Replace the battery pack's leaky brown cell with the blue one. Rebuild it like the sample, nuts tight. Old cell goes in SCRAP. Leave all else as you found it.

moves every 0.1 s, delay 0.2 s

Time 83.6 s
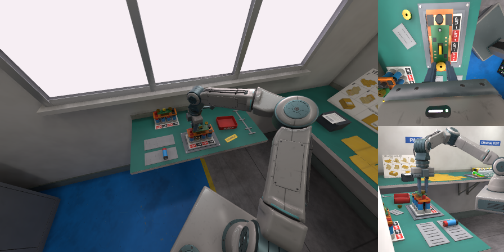C550 R507644368500600500549500413023e581571321 E532550

R500500499500446500500e506517506
R500500500500446500500
R500500500501446500500e505516505
R500499500501447500500
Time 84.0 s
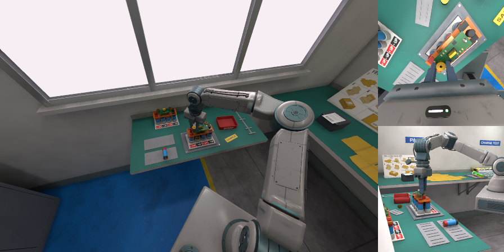C550 R507644368500600500596500472023e583578323 E532550

R501500499501452500500
R500500500500461500500e503511503
R500500500500477500500
hold
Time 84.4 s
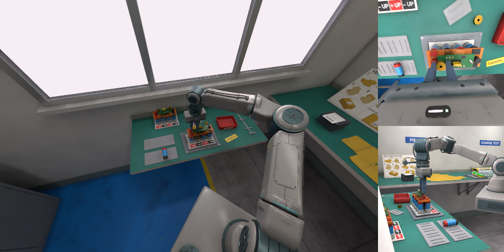C550 R507644368500600500591500542023e584582324 E532550

hold
hold
hold
R501497499
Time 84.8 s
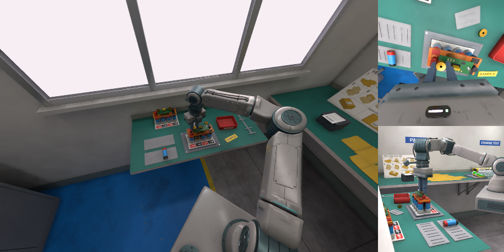C550 R507644368500600500584500554023e584583325 E532550

R501495499
R500493500
R500494500
R500493500
R500494500
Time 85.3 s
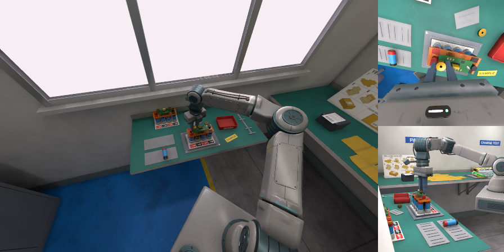C550 R507642368500600500584500554023e584582324 E532550

R500495500
hold
hold
hold
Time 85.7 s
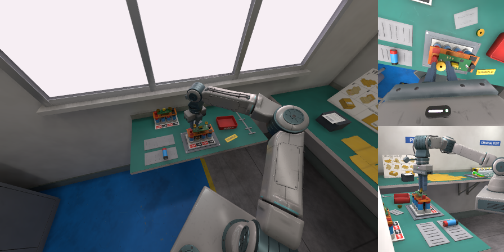C550 R507640368500600500584500554023e584581324 E532550

hold
R493492500500508500500
R485487499500518500500
R473497499500531500500e478493505
R465513499500540500500e472500509
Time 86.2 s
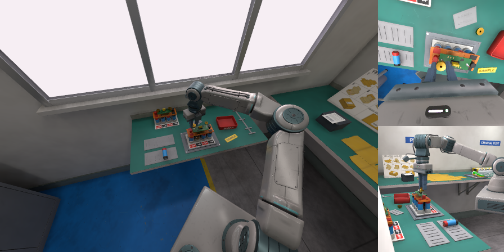C550 R504638368500600500590500543023e581579324 E532550

R464526499499546500500e469503510
R467530498499549500500e471504509
R473534498500550500500e474506508
R476537499500549500500e475508508
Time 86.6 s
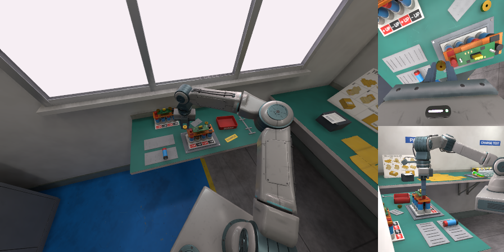C550 R490646368500600500598500482023e569579328 E532550

R481539499500546500500e479510507
R486538499500541500500e484511506
R492532500500529500500
R496524500500517500500
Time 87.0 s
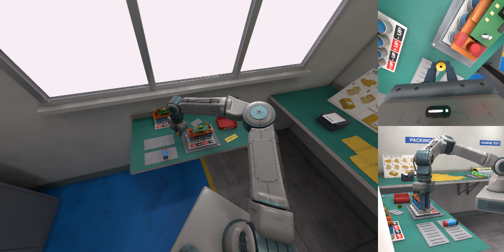C550 R482662367500600500567500426023e560583331 E532550

R499517500500508500500
R500512499
R500506499
R500502499500500501510
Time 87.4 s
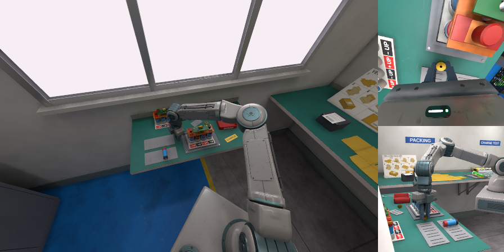C550 R481670367500600500554500416023e558586332 E532550

R501500500500500500508
hold
hold
hold
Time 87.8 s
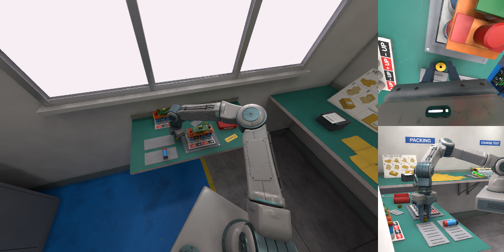C550 R481671367500600500554500416031e558587332 E532550

hold
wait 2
R500490500
R500480500
R503469500500503501500e506485495
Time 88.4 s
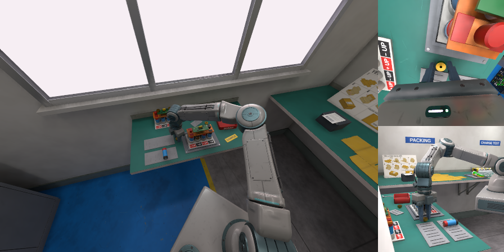C550 R481670367501600500554500416031e558586332 E532550

R507463501500505500500e509483493
R514458502500507500500
R521457502500508500539
R529461503500509500500
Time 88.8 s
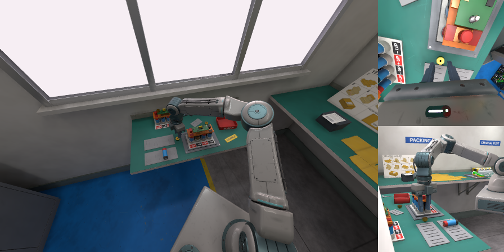C550 R484655368500600500549500413031e562579329 E532550

R536467504500510500500
R541474504500510500500e531485485
R545481504499510500500
R545489504499509500500
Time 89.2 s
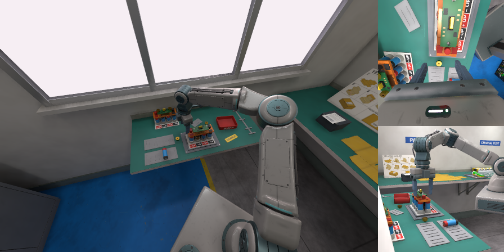C550 R498641369500600501537501407070e572569322 E532550

R541496505500507500500
R531504503500504500500
R520509502500503500500
R509507501
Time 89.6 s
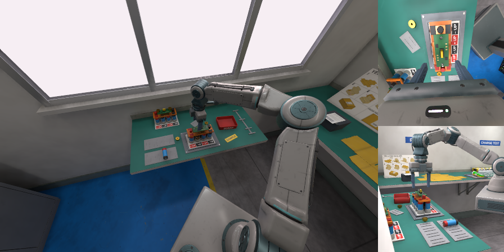C550 R514639371500600500527500404070e583567317 E532550

R503503500
hold
hold
hold
R500499500
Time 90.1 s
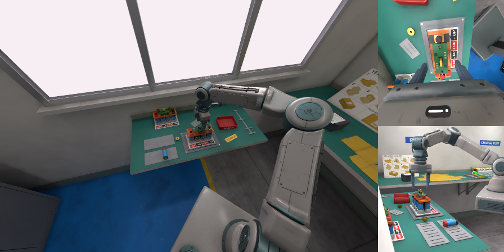C550 R516641371500600500526500403070e585567316 E532550

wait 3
R500510499
R500519499e501510505
R500523499e502512506
R500521499e501510506
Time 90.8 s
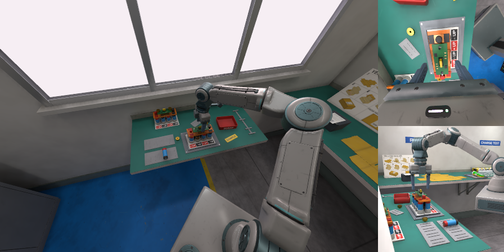C550 R517644371500600500525500403070e585569317 E532550

R500519499e500508505
R500517499e500509505
R499511500500500500500e499506503
R500504500
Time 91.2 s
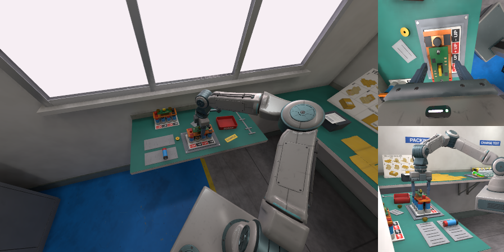C550 R516653371500600500526500403070e586573319 E532550

hold
hold
R500500500500500500482
hold
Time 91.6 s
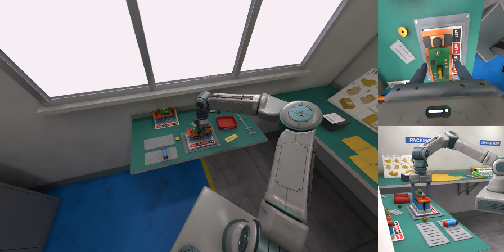C550 R516653371500600500525500403070e586573320 E532550

hold
hold
hold
R500500500500500500493
R500500500500500500504
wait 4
R500499500
R500496500
R500494500
R501492499
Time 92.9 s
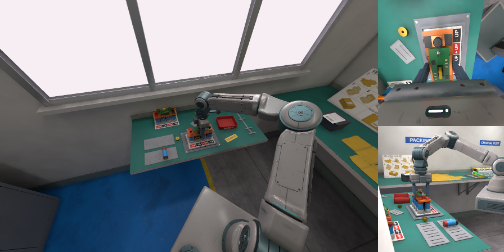C550 R516653371500600500525500403058e586573319 E532550

R501493499
R500493500
R500492500
R500492500
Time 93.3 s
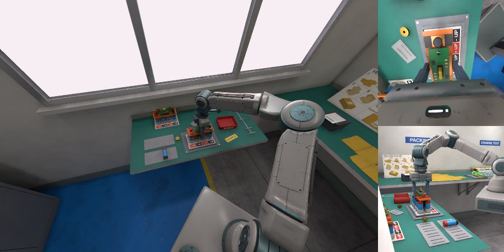C550 R517651371500600500526500403058e586571319 E532550

R500493499
R500492499
R500492500
R500492500
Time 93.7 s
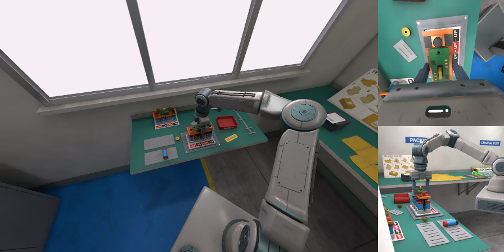C550 R516648371500600500526500403058e586570318 E532550

R500493500
R500493500
R500493500
R500493500
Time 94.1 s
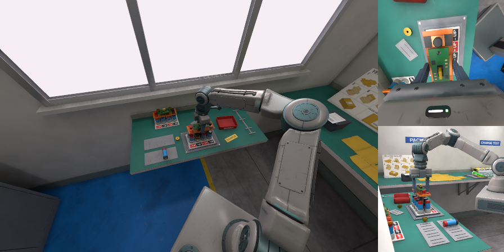C550 R516646371500600500525500403058e585569317 E532550

R500493499
R501493499
R500493500
R500494500
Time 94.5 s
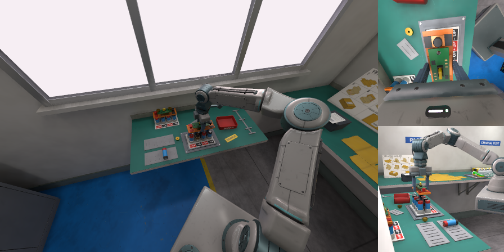C550 R516643371500600500525500403058e585567317 E532550

hold
hold
hold
hold
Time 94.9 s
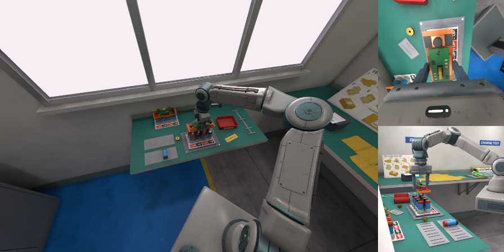C550 R516642371500600500525500403058e585567316 E532550

hold
R507493502500503500500e504499498
R516488505500507500500e508498495
R526489508500510500500
R531494509500512500500
R534498511500514500500
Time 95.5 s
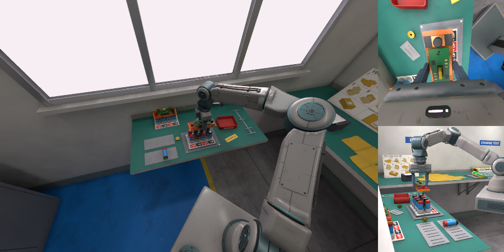C550 R521639372500600500519500402058e588566315 E532550

R536501511500516500500
R536503511500517500500
R536504511500518500500e513503495
R534505511500518499500
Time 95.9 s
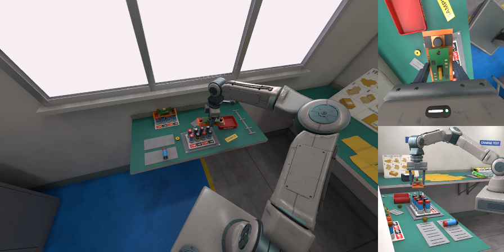C550 R535639377500600500498500400058e594565311 E532550

R534506510500518499500
R532506509500518500500
R532506509500518500500
R531507509500518500500
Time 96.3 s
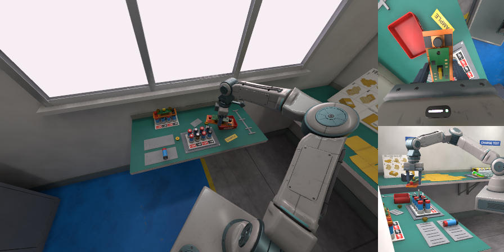C550 R549642381500600500473500404058e598567309 E532550

R530507510500518500500
R530508509500518500500e509508499
R531508509500518500500
R531508509500518500500
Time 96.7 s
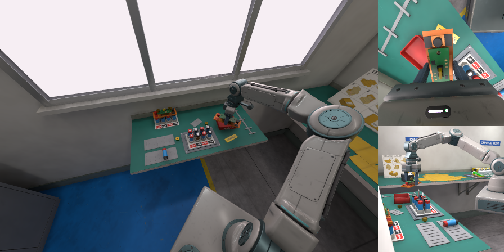C550 R561645386500600500448500414058e601569308 E532550

R530508509500518500500
R531510510500518500500
R532511510500518500500
R533512510500518500500
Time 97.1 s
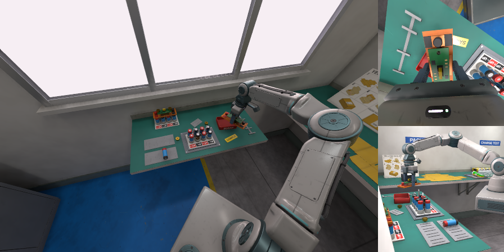C550 R574649390500600500428500431058e604572308 E532550

R533512510500518499500
R533514510500517499500e506517505
R532515510500516500500e506519505
R530517509500514500500
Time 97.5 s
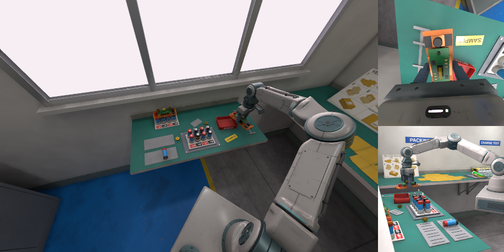C550 R588654394500600500412500452058e605578310 E532550

R527517508500512500500
R520518505500510500500
R513518503500507500500
R506515502500504499500
